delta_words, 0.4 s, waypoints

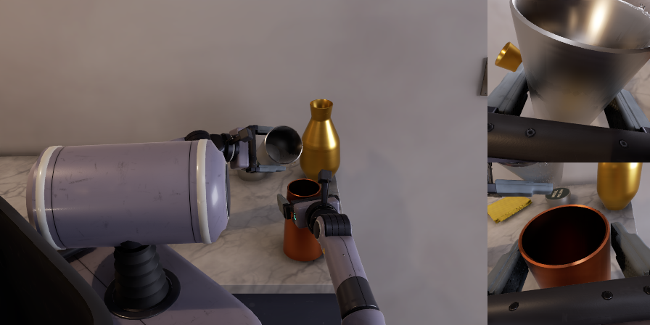R 105 711 1051, -20 26 95, 98 -1 21, 94. L 56 651 1174, 89 29 36, 0 79 -61, 82. Camera 857, -2 50 86, 100 4 0

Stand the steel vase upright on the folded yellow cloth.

R left 1 up 1 tipleft 1 close 1 L left 70 down 10 away 60 tipnear 10 ccw 11 tipright 9 close 10
